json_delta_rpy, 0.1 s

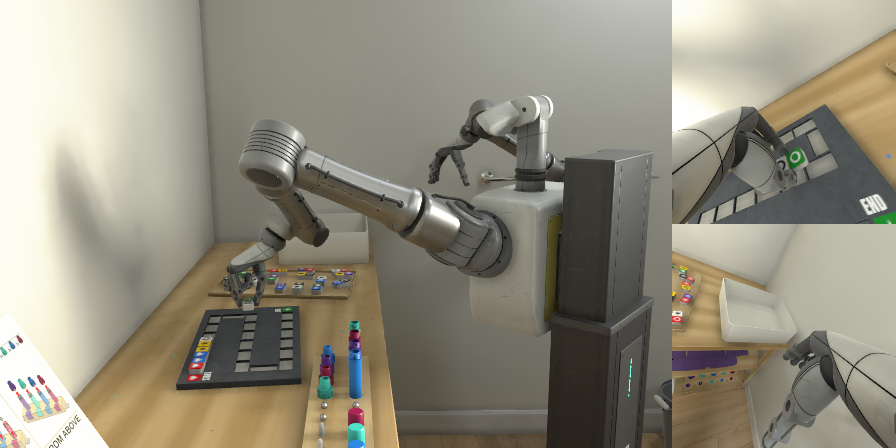R 547 -424 1061, 0 0 -100, 100 0 0, 104, tips 9 -10 133, 25 112 135, 7 113 135, -11 113 131. L 572 369 867, 0 -1 -100, -58 -82 1, 10, tips 15 -32 134, 17 -68 136, 7 -48 68, -11 -47 60. Base. Camera -594 1269 1349, 68 -70 -20, -72 -69 -2

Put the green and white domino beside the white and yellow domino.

{"right": {"position": {"x": -0.2, "y": 0.5, "z": 0.3}}, "left": {"position": {"x": -1.1, "y": 24.4, "z": -1.5}, "rotation": {"roll": 0.2, "pitch": 0.1, "yaw": -1.7}, "grip": 0.00}}
